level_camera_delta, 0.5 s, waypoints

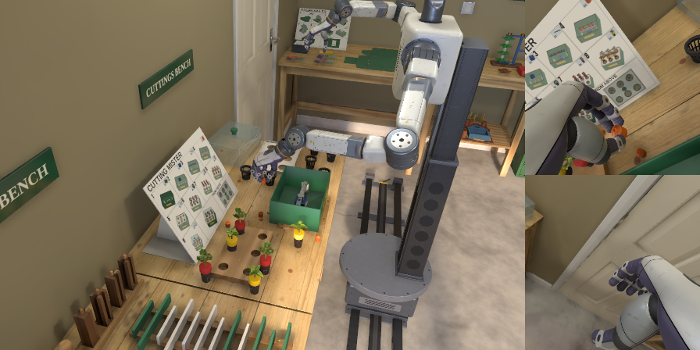R 275 591 2055, 0 100 0, -97 0 26, 65, tips 14 7 125, 21 87 125, 4 87 125, -12 88 122, -27 88 109. L 24 821 1253, -6 100 0, 96 6 -26, 9, tips 15 -33 124, 24 -58 125, 6 -57 126, -10 -41 57, -22 -41 52. Base. Camera 1771, 1 54 84, 100 -2 0

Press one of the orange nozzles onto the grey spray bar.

R500500500t500500500m500500500r500500500l500502500 L616506567500500499491t502484495i498509496m499509496r500499499l501500500
